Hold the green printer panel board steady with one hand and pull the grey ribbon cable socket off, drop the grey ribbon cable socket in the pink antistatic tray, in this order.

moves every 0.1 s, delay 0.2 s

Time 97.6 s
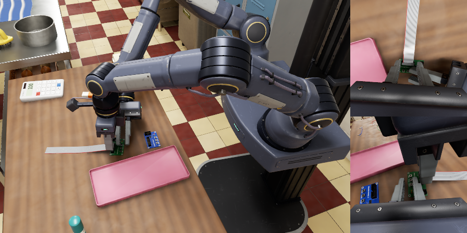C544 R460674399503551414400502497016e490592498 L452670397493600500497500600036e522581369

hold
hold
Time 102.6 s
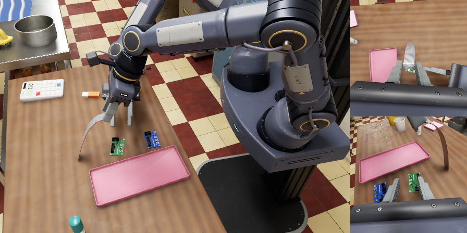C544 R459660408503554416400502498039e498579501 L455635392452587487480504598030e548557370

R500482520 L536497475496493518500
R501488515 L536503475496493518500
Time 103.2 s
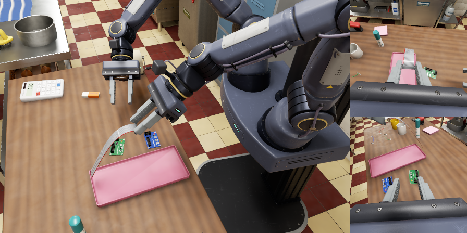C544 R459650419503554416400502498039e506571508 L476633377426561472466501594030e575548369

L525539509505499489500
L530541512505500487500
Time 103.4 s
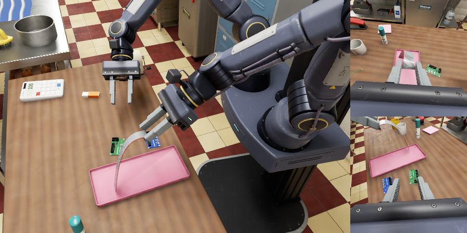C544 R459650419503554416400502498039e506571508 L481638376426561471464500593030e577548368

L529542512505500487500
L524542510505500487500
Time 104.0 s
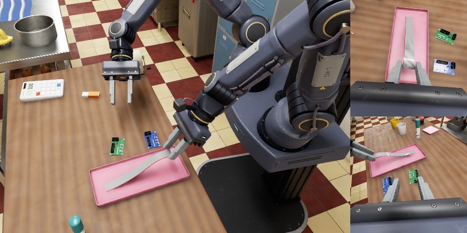C544 R459650419503554416400502498039e506571508 L496663381446581478463500593030e565550369

L504514502502500496500
L502509501501500498500
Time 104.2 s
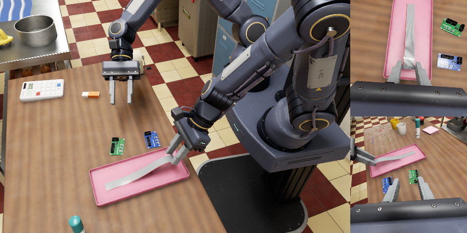C544 R459650419503554416400502498039e506571508 L497669382451585480463500593030e560552369

L502504501501500499500
hold
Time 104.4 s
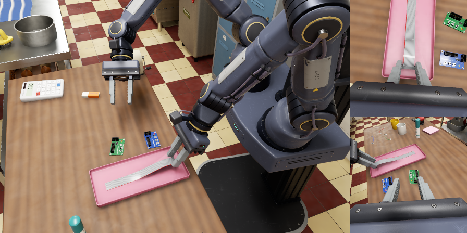C544 R459650419503554416400502498039e506571508 L498672382453586481463500593030e557553369

L501500500
hold
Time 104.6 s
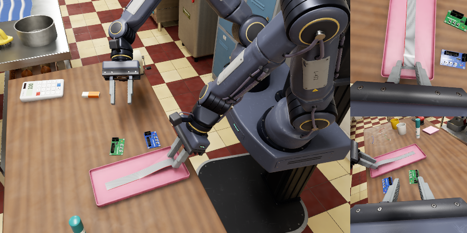C544 R459650419503554416400502498039e506571508 L498672382454587482463500593030e556553369

hold
hold
L501499500500500500517
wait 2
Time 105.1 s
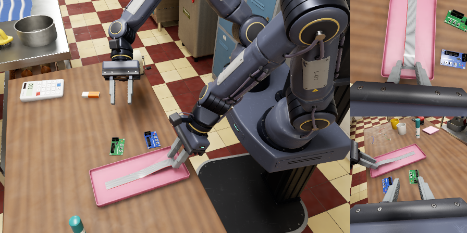C544 R459650419503554416400502498039e506571508 L498673382454587482463500593030e556553369

hold
hold
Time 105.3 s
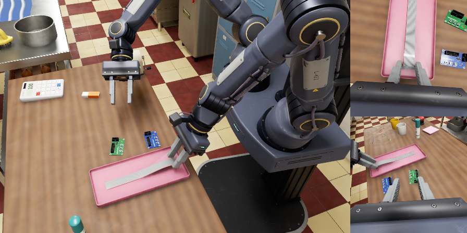C544 R459650419503554416400502498039e506571508 L498672382454587482463500593033e556553369

hold
L501498500499500500514
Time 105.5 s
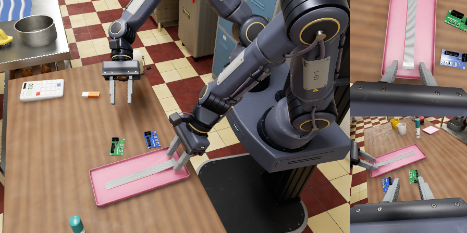C544 R459650419503554416400502498039e506571508 L498672382454587482463500593047e556553369

L500491500499500502500
L498482499498500505500
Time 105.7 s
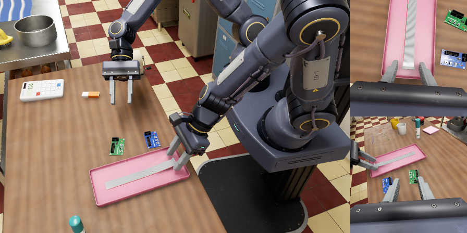C544 R459650419503554416400502498039e506571508 L498672382454587482463500593047e556553369

L495471498498500507500
L491462497497500508500
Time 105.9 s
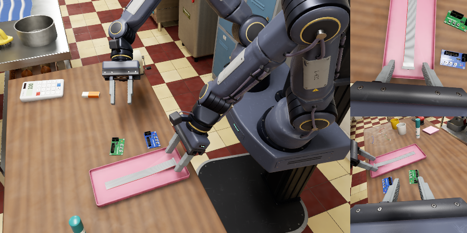C544 R459650419503554416400502498039e506571508 L498671382453586481463500593061e557553369

L486456494497500508500
L482456493497501507500
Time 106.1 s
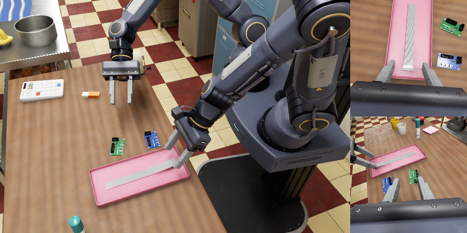C544 R459650419503554416400502498039e506571508 L497666382449583480463500593061e562551369

L482462493497500506500
L485470494497500506500
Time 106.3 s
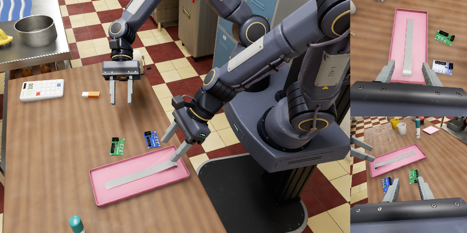C544 R459650419503554416400502498039e506571508 L494656381444580478463500593061e570549369

L492483496
hold
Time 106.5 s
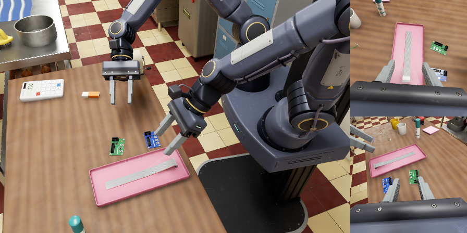C544 R459650419503554416400502498039e506571508 L490648379440577477464500593061e575548368

hold
hold
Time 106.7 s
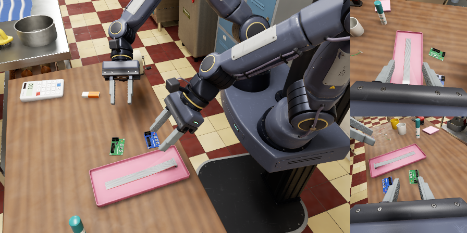C544 R459650419503554416400502498039e506571508 L487644378438575476464500593061e577548368

hold
hold
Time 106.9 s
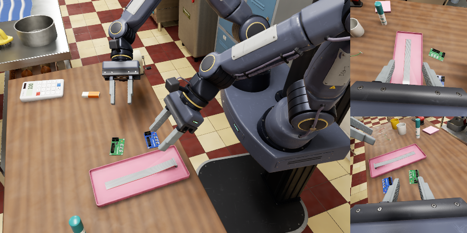C544 R459650419503554416400502498039e506571508 L487644378438575476464500593061e577548368

hold
hold
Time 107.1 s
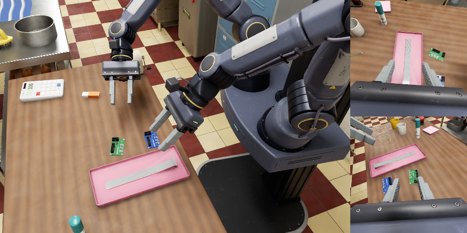C544 R459650419503554416400502498039e506571508 L487644378438575476464500593061e577548368

hold
hold
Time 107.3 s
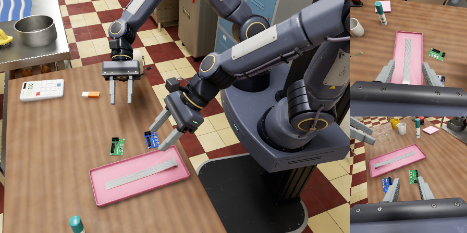C544 R459650419503554416400502498039e506571508 L487644378438575476464500593061e577548368

hold
hold
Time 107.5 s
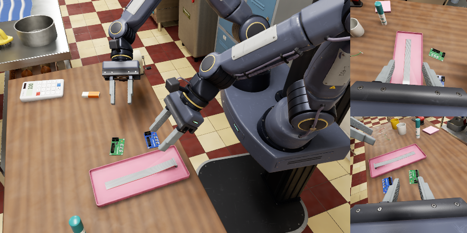C544 R459650419503554416400502498039e506571508 L487644378438575476464500593061e577548368

done
